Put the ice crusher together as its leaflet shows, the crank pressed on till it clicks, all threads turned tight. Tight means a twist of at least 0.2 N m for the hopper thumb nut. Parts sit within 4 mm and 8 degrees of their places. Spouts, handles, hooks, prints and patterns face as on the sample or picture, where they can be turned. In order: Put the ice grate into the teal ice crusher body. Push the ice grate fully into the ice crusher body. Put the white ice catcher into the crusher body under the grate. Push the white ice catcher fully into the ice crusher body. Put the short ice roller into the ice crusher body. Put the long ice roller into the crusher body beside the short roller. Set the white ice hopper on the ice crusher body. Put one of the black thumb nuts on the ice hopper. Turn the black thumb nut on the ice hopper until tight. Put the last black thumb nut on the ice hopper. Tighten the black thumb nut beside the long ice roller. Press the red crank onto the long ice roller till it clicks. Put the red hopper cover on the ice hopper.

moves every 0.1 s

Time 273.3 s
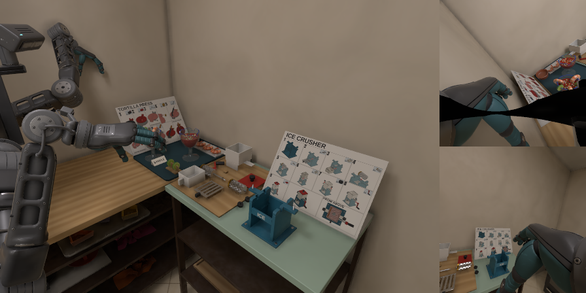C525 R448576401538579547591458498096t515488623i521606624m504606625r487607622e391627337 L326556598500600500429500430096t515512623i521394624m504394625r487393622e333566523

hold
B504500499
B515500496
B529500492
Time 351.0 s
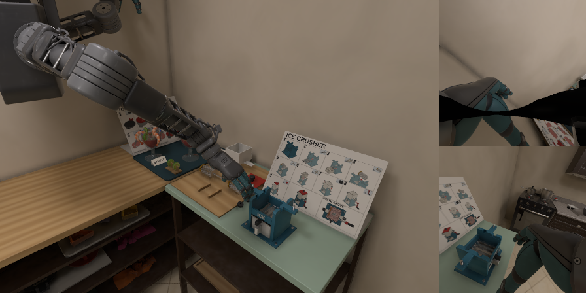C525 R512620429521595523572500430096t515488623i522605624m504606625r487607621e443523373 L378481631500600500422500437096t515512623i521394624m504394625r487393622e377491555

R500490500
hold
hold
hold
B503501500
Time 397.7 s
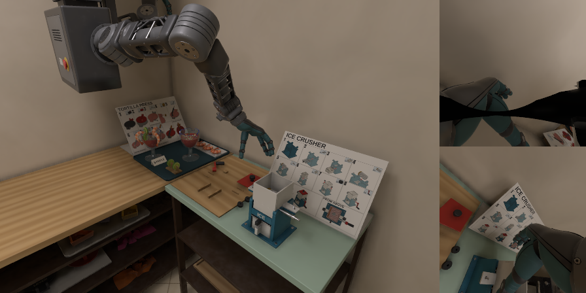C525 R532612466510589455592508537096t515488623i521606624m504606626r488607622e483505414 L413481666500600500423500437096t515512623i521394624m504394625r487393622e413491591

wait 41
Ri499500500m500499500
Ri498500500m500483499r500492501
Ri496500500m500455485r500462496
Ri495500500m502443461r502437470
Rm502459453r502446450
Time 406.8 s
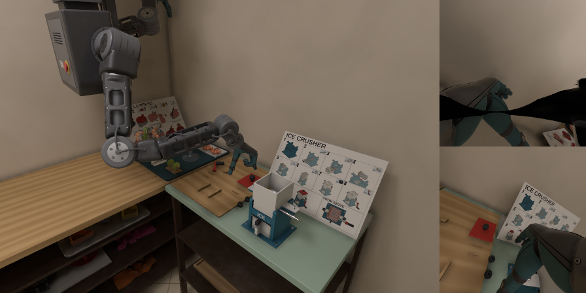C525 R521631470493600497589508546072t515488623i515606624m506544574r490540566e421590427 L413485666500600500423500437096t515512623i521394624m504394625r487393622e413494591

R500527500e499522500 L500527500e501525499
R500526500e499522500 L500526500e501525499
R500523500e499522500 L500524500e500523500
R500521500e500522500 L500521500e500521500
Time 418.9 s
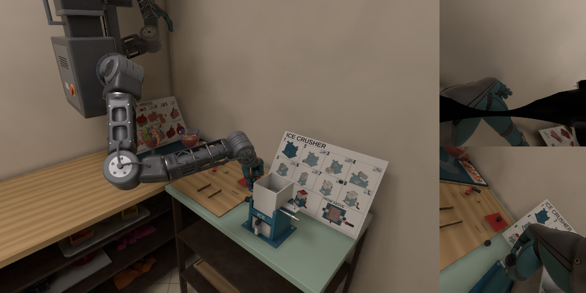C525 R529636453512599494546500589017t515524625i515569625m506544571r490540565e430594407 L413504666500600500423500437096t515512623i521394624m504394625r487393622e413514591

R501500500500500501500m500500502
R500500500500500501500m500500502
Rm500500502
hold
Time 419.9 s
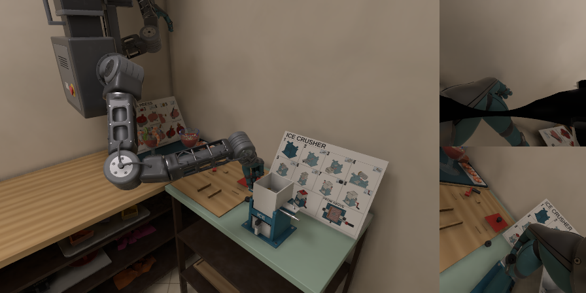C525 R529635453511599495546500589012t515528625i515566625m507544574r490540566e431594407 L413504666500600500423500437096t515512623i521394624m504394625r487393622e413514591

Rt501511497i502490498
R501500500t501511497i502490497m500500497r500500497
Rm500500497r500500497
Rm500500497
Rm500500497r500500497
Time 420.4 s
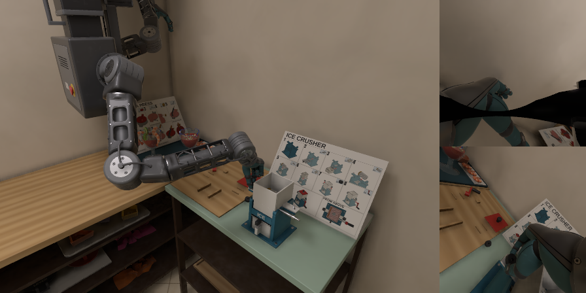C525 R529636453511599495546500589010t515529624i516565625m507544569r490540561e431594407 L413504666500600500423500437096t515512623i521394624m504394625r487393622e413514591

hold
Rm500500497r500501497
hold
hold
Rm500500497r500501498
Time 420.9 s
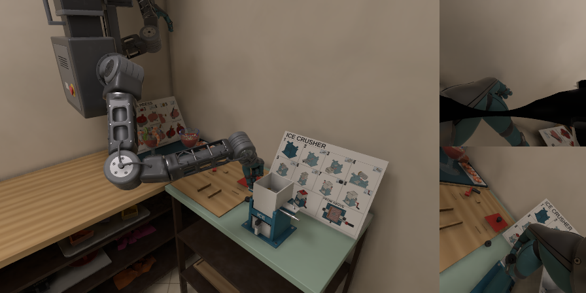C525 R529636453511599495546500589010t515529624i516565625m507544565r490541558e431594407 L413504666500600500423500437096t515512623i521394624m504394625r487393622e413514591

hold
hold
Ri500491498m500501499r500501499
hold
hold
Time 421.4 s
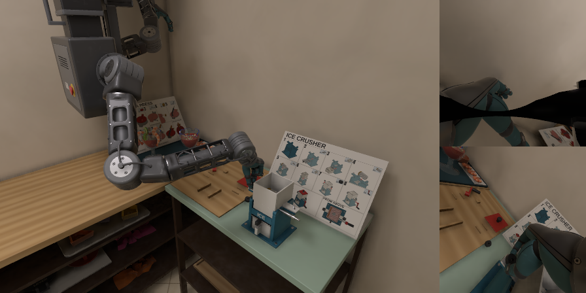C525 R529636453511599495546500589011t515529624i515565625m507545562r490543556e431594407 L413504666500600500423500437096t515512623i521394624m504394625r487393622e413514591

Rt500505499i501495499m500499502r500499501
Rt500496500i501504500m500499503r500499502
Rt498495500i502504500m500499503r500499503
Rt493497500i507503500m500500503r500499503
Rt487502500i512498500
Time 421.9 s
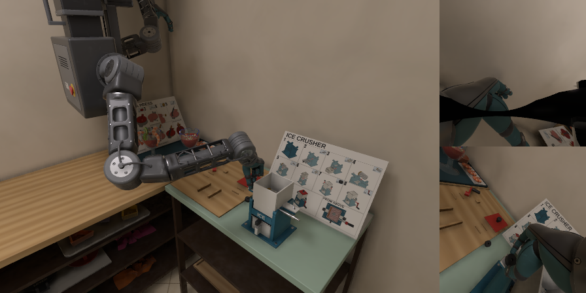C525 R529635453511599495546500589016t513525625i518569625m507544566r490541558e431594407 L413504666500600500423500437096t515512623i521394624m504394625r487393622e413514591

Rt485507500i514494500m500500502r500500502
Rt490509500i510492500
Rt498510500i502492499m500500501
Rt506511499i495490498m500500501r500500501
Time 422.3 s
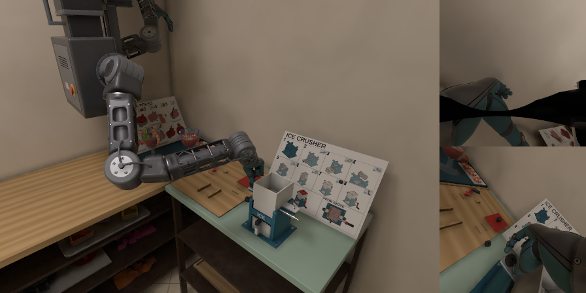C525 R529635453511599495546500589004t499533625i532561625m507544568r490541560e431594407 L413504666500600500423500437096t515512623i521394624m504394625r487393622e413514591

Rt510511499i493489497
Rt510507500i495493498m500500501
Rt511506500r500500501
Rt511506499i495494497
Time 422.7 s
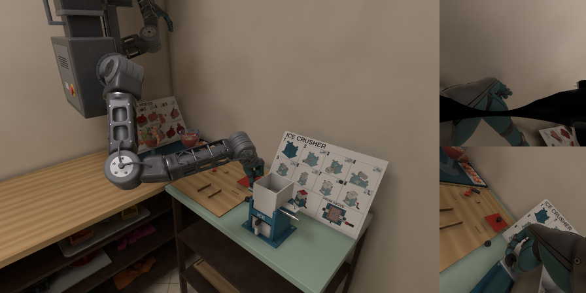C525 R529635453511599495546500589002t502534625i528559625m507544569r490541561e431594407 L413504666500600500423500437096t515512623i521394624m504394625r487393622e413514591

Rt511507498i494494497
Rt512508497i494494497m500500501
Rt512509497i494493497
Rt512510497i494492497
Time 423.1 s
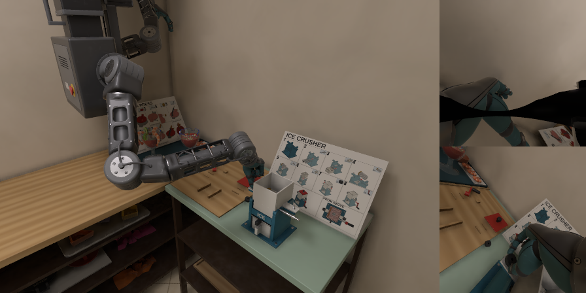C525 R529636453511599495546500589008t508531625i522563625m507544570r490541562e431594407 L413504666500600500423500437096t515512623i521394624m504394625r487393622e413514591

Rt511511497i495491497
hold
Rt504499500i497501500
Rt503495500i498504500
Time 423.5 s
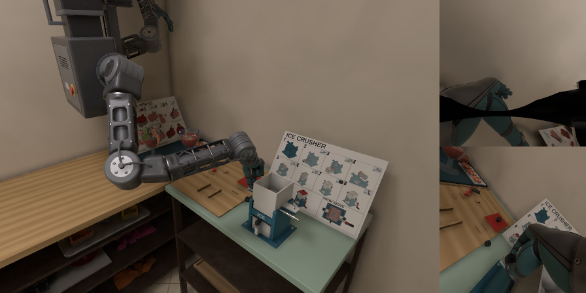C525 R529636453511599495546500589010t515529625i516565625m507544570r490541562e431594407 L413504666500600500423500437096t515512623i521394624m504394625r487393622e413514591

Ri499505500
Rt496497499i504503499
Rt489501500i511500500
Rt484505500i515495500
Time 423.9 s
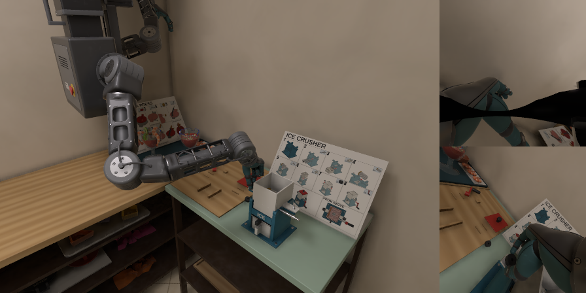C525 R529636453511599495546500589016t512525625i519569625m507544570r490541562e431594407 L413504666500600500423500437096t515512623i521394624m504394625r487393622e413514591

Rt485508500i513493500
Rt494509499i506491499
Rt503511499i498490498
Rt509512499i494488497
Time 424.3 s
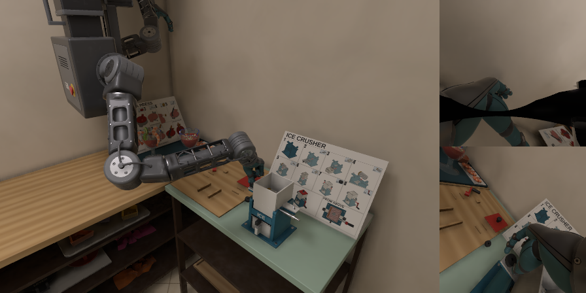C525 R529636453511599495546500589002t500535624i531559624m507544570r490541562e431594407 L413504666500600500423500437096t515512623i521394624m504394625r487393622e413514591

Rt510507500i494492498
Rt510506500
Rt510506499i495494498
Rt511507498i495494497
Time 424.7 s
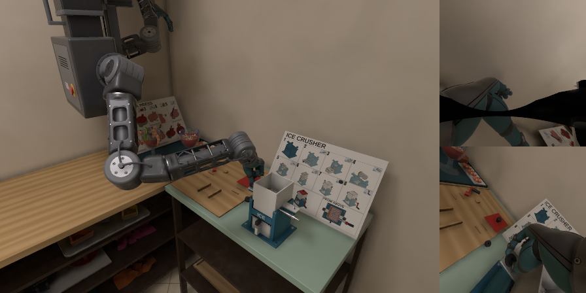C525 R529635453511599495546500589003t503534625i528559625m507544570r490541562e431594407 L413504666500600500423500437096t515512623i521394624m504394625r487393622e413514591

Rt512507498i494494497
Rt512508497i493493496
Rt513509497i493492497
Rt512510497i494491497
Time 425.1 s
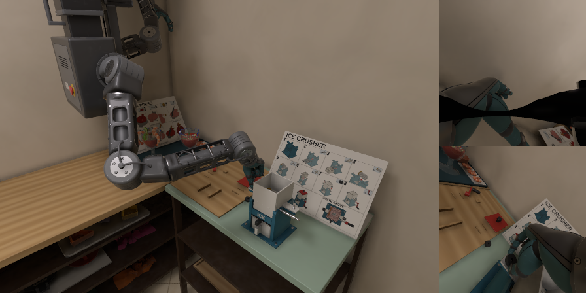C525 R529636453511599495546500589009t509530625i520563625m507544570r490541562e431594407 L413504666500600500423500437096t515512623i521394624m504394625r487393622e413514591

hold
Rt506500500i497501500
Rt504497500i498503500
Rt503495500i499504500
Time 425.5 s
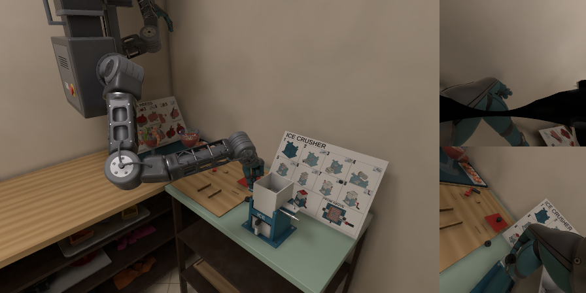C525 R529636453511599495546500589012t516528625i515567625m507544570r490541562e431594407 L413504666500600500423500437096t515512623i521394624m504394625r487393622e413514591

Rt498496500i501503500
Rt491499500i508501500
Rt485504500i514497500
Rt484508499i515493499
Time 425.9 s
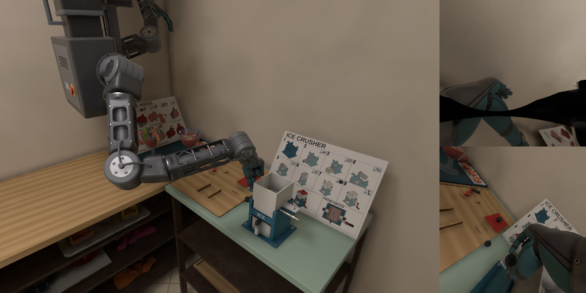C525 R529635453511599495546500589016t508525625i523568626m507544570r490541562e431594407 L413504666500600500423500437096t515512623i521394624m504394625r487393622e413514591

Rt490509499i509492499
Rt500510500i501491499
Rt507511500i495489498
Rt509511499i493489497
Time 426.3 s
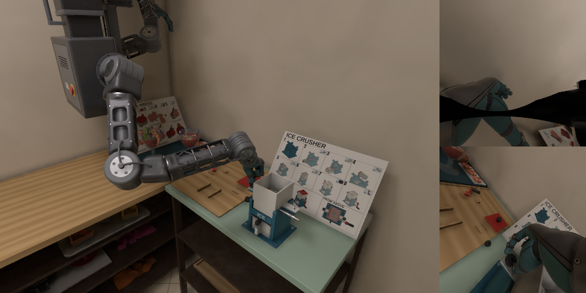C525 R529635453511599495546500589001t501535625i530558625m507544570r490541562e431594407 L413504666500600500423500437096t515512623i521394624m504394625r487393622e413514591

Rt510507500i495493498
Rt510506499i495493497
Rt511506498i495494497
Rt512507498i494494497
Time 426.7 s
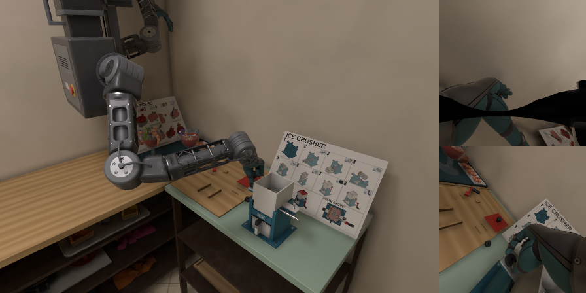C525 R529635453511599495546500589003t503533625i527560625m507544570r490541562e431594407 L413504666500600500423500437096t515512623i521394624m504394625r487393622e413514591

Rt512508498i493493497
Rt513509498i493492497
Rt513510497i494491497
Ri495490497
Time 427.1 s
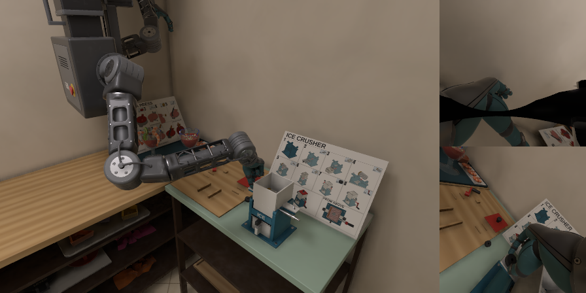C525 R529635453511599495546500589010t510529625i520564625m507544570r490541562e431594407 L413504666500600500423500437096t515512623i521394624m504394625r487393622e413514591

Rt510512497
Rt504499499i497501499
Rt502496499i499504499
Rt500495499
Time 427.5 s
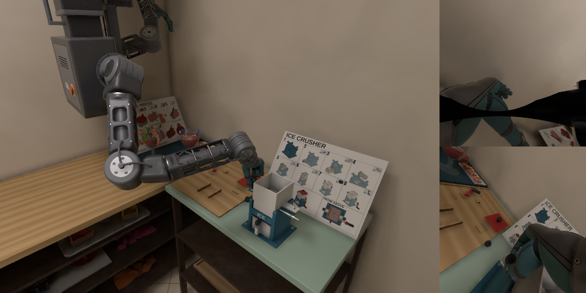C525 R529636453510599495546500589013t517527624i515567625m507544570r490541562e431594407 L413504666500600500423500437096t515512623i521394624m504394625r487393622e413514591

Rt494497500i505502500
Rt487501500i512499500
Rt483506500i515494500
Rt487509500i512492500
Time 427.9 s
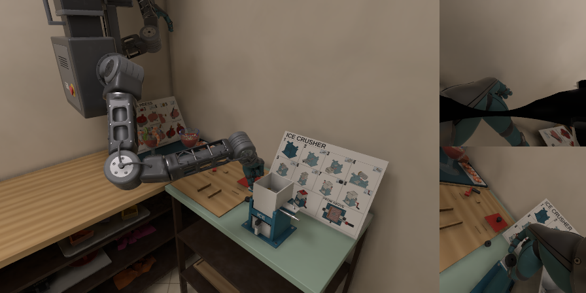C525 R529635453511599495546500589014t505526624i526567625m507544570r490541562e431594407 L413504666500600500423500437096t515512623i521394624m504394625r487393622e413514591

Rt496510500i504491499
Rt505511500i497490499
Rt509512499i493489497
Rt511508500i495493498
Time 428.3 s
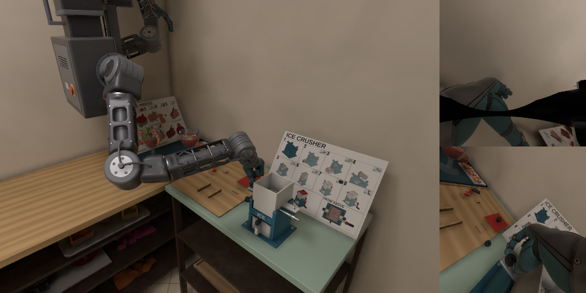C525 R529635453511599495546500589001t501534625i529558625m507544570r490541562e431594407 L413504666500600500423500437096t515512623i521394624m504394625r487393622e413514591

hold
Rt511507499i495494498
Rt511507498i494494497
Rt512508497i493494497
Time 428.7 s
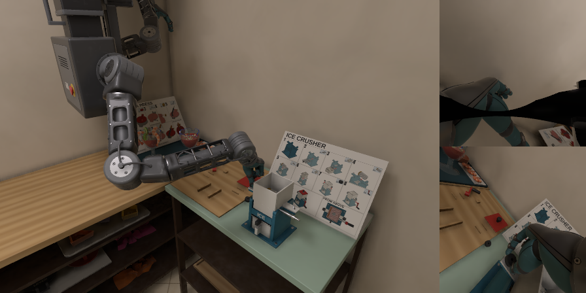C525 R529635453511599495546500589005t504532625i526560625m507544570r490541562e431594407 L413504666500600500423500437096t515512623i521394624m504394625r487393622e413514591

Rt512509497i493493497
Rt512510497i494492497
Rt511511497i495491497
hold
